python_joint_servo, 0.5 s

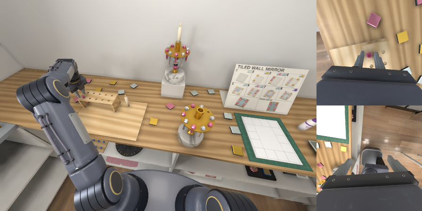R joints -3 -32 -27 88 -35 110 41, 118 -483 1193, 0 0 -100, -98 -21 0, 110. L joints 26 38 -10 54 -22 67 43, 526 592 982, 8 25 -97, 95 -31 0, 29. Torso joints 493. Base. Head 8 49. Camera 49 11 1504, 65 9 -75, 14 -99 0
right.servo_j([-0.052, -0.559, -0.466, 1.529, -0.609, 1.916, 0.721])
right.gripper.move(0.110)
left.servo_j([0.449, 0.664, -0.170, 0.935, -0.376, 1.166, 0.758])
left.gripper.move(0.029)
torso.move(0.493)
base.move(0.000, 0.000, 0.000)
head.move(0.141, 0.855)

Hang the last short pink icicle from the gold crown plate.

left.servo_j([0.449, 0.682, -0.180, 0.958, -0.377, 1.130, 0.794])
left.gripper.move(0.015)
